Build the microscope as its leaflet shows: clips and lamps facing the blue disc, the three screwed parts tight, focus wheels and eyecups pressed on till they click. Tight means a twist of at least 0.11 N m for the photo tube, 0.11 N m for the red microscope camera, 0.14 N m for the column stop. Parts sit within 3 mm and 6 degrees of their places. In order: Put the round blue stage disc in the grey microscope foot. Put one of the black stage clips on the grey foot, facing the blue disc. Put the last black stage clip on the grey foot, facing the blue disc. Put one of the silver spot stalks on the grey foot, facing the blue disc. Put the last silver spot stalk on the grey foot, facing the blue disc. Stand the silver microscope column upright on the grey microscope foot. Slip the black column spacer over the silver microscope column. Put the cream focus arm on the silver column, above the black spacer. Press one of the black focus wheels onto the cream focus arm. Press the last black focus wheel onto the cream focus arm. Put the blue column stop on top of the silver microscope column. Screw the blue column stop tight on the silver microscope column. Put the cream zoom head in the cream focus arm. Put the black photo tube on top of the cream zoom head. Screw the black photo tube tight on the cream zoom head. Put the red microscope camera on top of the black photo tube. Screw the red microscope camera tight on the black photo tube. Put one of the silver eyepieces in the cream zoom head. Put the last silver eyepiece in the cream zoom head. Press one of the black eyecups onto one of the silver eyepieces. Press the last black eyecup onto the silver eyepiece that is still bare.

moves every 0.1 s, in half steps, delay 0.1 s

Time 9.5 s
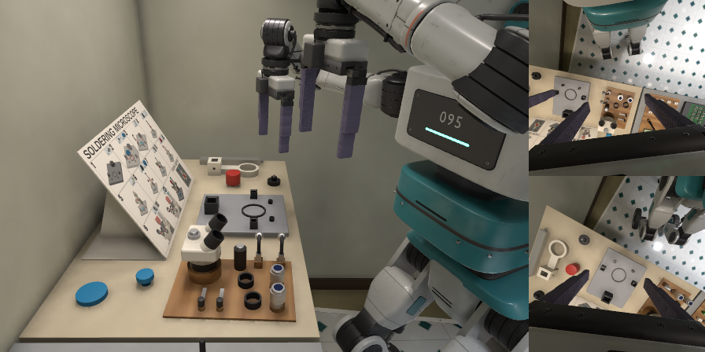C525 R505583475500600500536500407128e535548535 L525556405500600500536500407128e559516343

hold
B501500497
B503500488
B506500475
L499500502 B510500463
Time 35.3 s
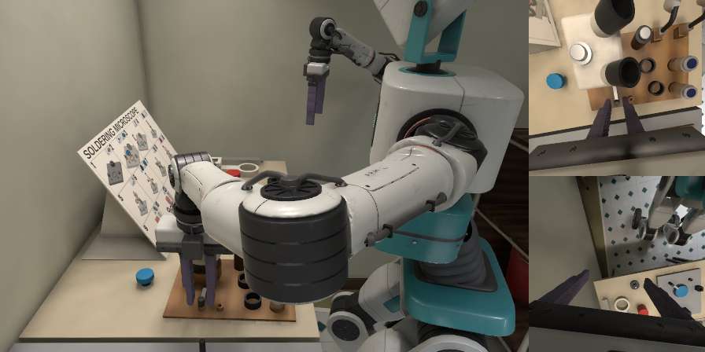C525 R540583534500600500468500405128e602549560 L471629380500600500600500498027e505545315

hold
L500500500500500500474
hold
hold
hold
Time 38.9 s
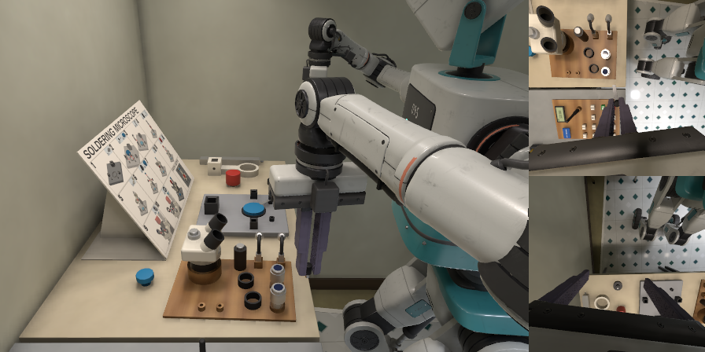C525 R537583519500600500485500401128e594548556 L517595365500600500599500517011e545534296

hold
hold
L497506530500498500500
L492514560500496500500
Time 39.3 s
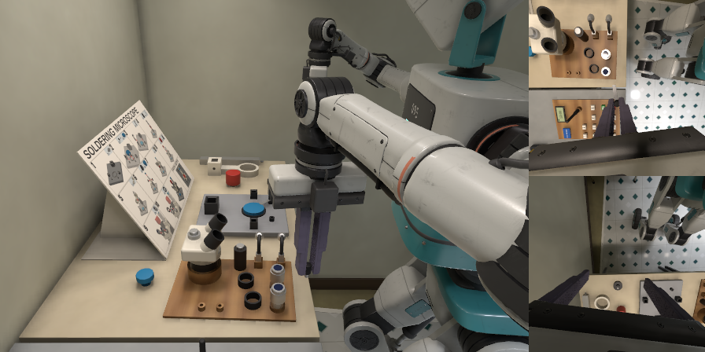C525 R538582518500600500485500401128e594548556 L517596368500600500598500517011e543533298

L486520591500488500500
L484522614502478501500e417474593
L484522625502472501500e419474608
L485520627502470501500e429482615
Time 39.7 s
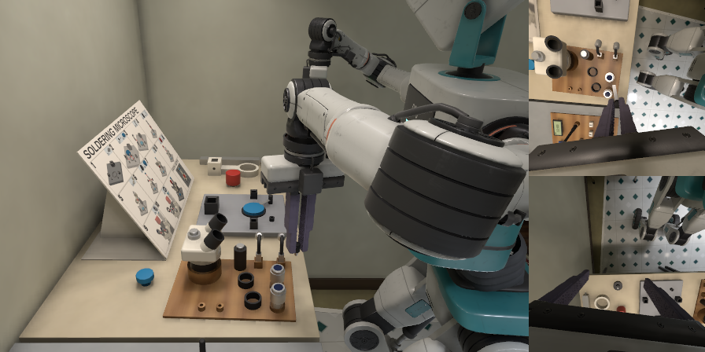C525 R538582519500600500485500401128e594548556 L514600391501600499595500532011e525528318

L485518627504468502500e442488619
L484516629503468504500
L482516628503468504500
L483518627504466502500
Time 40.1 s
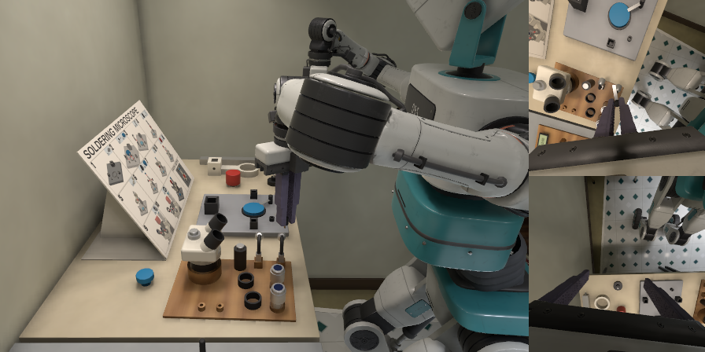C525 R538583519500600500485500401128e594548556 L511604420500600499585501553011e514527346

L483522622504468502500
L483526616502472501500
L487532600502478501500
L488538583503484504500
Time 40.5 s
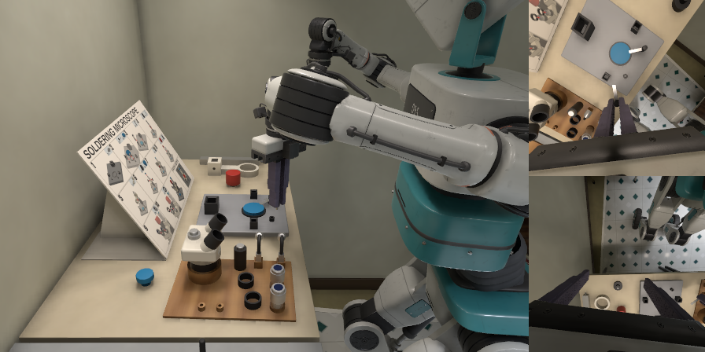C525 R538583519500600500485500401128e594548556 L508610445501600499571500570011e512531371

L489542561503490504500
L492544540
L494540517502498501500
L498530504
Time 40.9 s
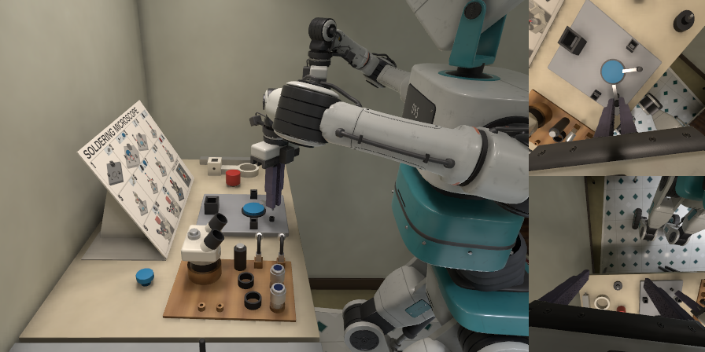C525 R538583519500600500485500401128e594548556 L507620454500600500568500573011e513537381

L498516499
hold
hold
hold
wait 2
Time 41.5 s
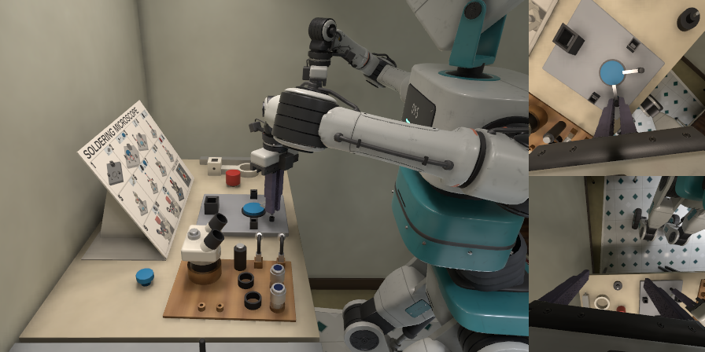C525 R538583519500600500485500401128e594548556 L506622454500600500568500574011e513538381

hold
L500502500
L497506501
L497510501500502500500
L500512500
L502512501
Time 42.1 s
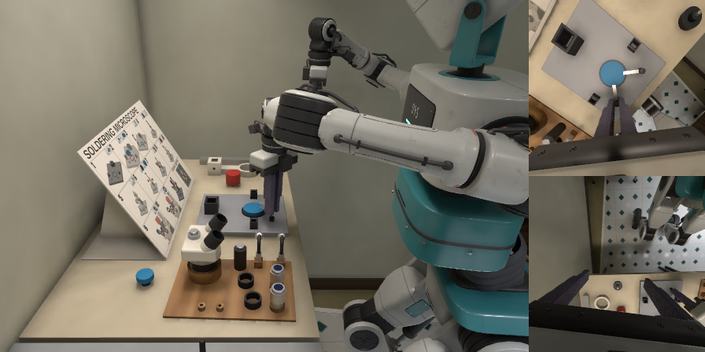C525 R538583519500600500485500401128e594548556 L506624454500600500568500573011e513539381

L502510501
L500512500
L500512500
L500508500
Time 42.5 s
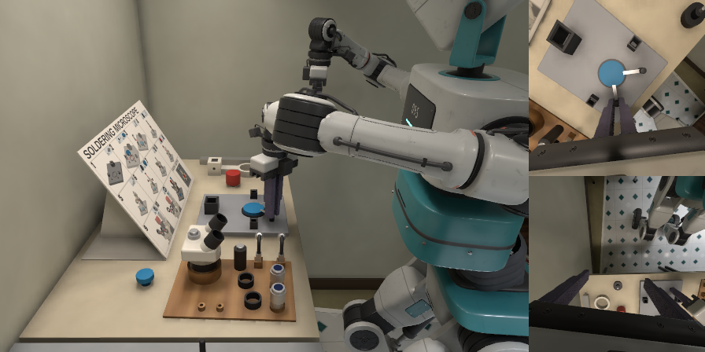C525 R538583519500600500485500401128e594548556 L506626454500600500568500573012e513541382

hold
hold
L500500500
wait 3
L500500500500500500515
L500500500500500500511
hold
hold
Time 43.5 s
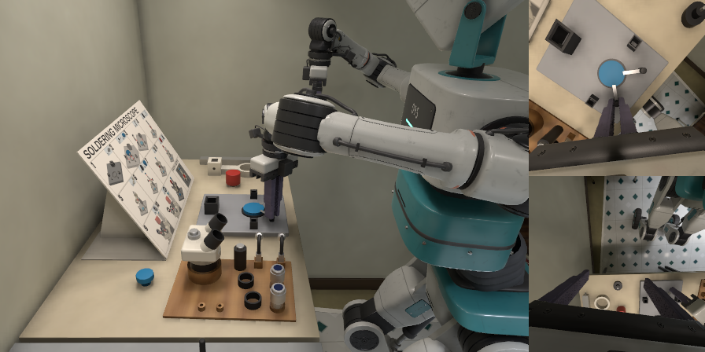C525 R538583519500600500485500401128e594548556 L506626455500600500568500573025e513541382

hold
hold
hold
L500500500500500500506
hold
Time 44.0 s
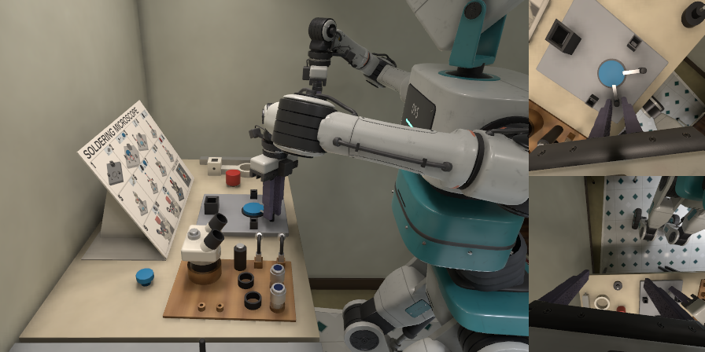C525 R538583519500600500485500401128e594548556 L506626455500600500568500573022e513541382

hold
L498478499
R498502495500500500460 L498452495
R489506471500502500460 L500436471
R477512441500508500460 L498430444500500500528
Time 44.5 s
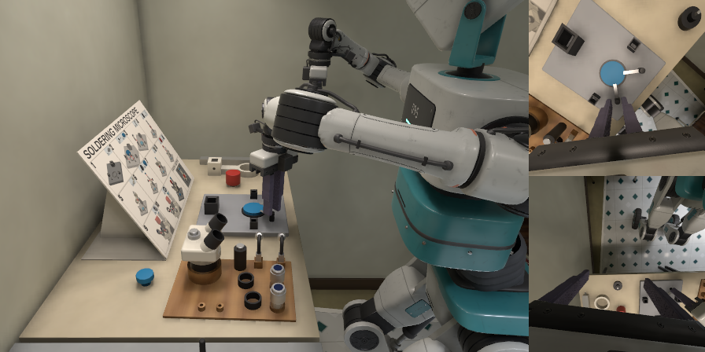C525 R537583517500600500485500401128e591549555 L506619453500600501568500573022e513536378

R465518409500520500500 L494432418
R458522386498534499460 L496438399
R455522375498548499460e408452461 L497446388e499482440
R453518374497556501460e414432453 L495452383e515474388
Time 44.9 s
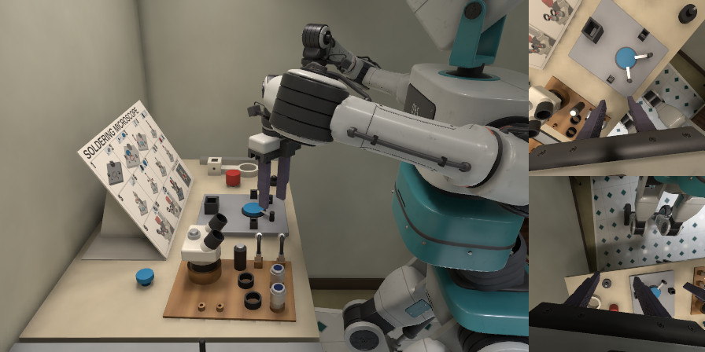C525 R529587496501600500466500406057e571547549 L505605434499600501568500573050e513528357

R451516373496564500474e405454438 L497454379501500498500e525474381
R452516372496562500500 L497456379e532482389
R451516373496560500500 L495460383
R453516374496560500500 L495460383
